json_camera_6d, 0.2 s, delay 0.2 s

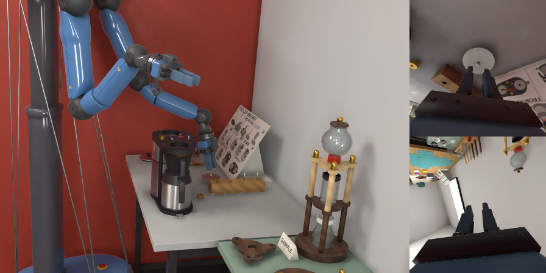R -36 -165 1416, 81 40 -44, 54 -20 82, 23. L 28 132 2120, 17 97 15, 49 -22 84, 23. Base. Camera 781, 7 -96 -28
{"right": {"position": [-0.036, -0.165, 1.416], "rotation": [-0.236, 0.896, 0.375, 0.543, -0.198, 0.816], "gripper": 0.023}, "left": {"position": [0.028, 0.132, 2.120], "rotation": [-0.854, 0.066, 0.517, 0.493, -0.216, 0.843], "gripper": 0.023}, "base": [0.000, 0.000, 0.000]}

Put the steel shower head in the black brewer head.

{"right": {"position": [-0.033, -0.165, 1.417], "rotation": [-0.240, 0.896, 0.374, 0.542, -0.196, 0.817], "gripper": 0.023}, "left": {"position": [0.030, 0.133, 2.121], "rotation": [-0.854, 0.066, 0.516, 0.493, -0.214, 0.843], "gripper": 0.023}, "base": [0.001, 0.000, 0.000]}
